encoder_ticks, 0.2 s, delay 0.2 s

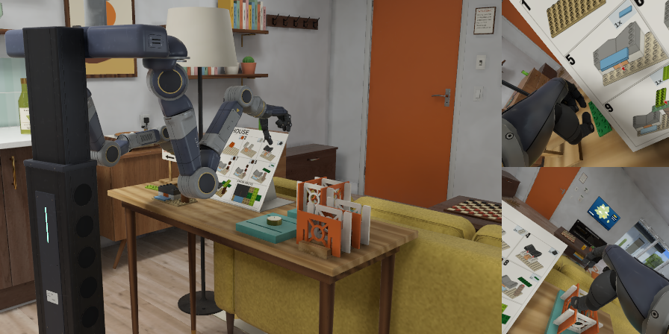R joints 41 19 -25 122 5 -75 5, 513 -326 281, 43 -11 -90, 87 -23 44, 70, tips 14 4 124, 24 90 125, 6 89 125, -10 41 66, -22 39 59. L joints 1 33 -1 59 16 -45 -21, 675 159 57, 20 -5 -98, -95 25 -20, 2, tips 18 -33 105, 18 -58 107, 6 -43 73, -10 -40 65, -21 -39 59. Torso joints 630. Base. Camera -1028 -1157 523, 84 51 -20, 52 -85 0
2512,2262,1762,3433,2110,1193,2103,70,14,4,124,24,90,125,6,89,125,-10,41,66,-22,39,59,2056,2426,2041,2714,2231,1538,1805,2,18,-33,105,18,-58,107,6,-43,73,-10,-40,65,-21,-39,59,630,0,0,2048

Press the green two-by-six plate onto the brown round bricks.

2512,2263,1762,3432,2110,1193,2103,70,15,4,124,24,89,125,6,89,125,-10,41,66,-22,40,59,2055,2420,2040,2674,2245,1583,1789,4,18,-33,106,18,-61,108,6,-43,75,-10,-40,66,-21,-39,60,630,0,0,2048
